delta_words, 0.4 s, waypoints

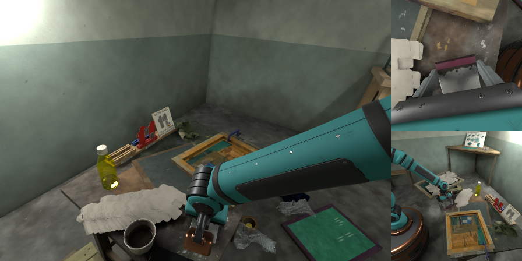R 64 548 363, 7 96 28, 96 0 -27, 85. Camera 569, 3 52 86, 100 -6 0

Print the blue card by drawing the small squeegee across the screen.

R down 8 tipaway 0 close 10
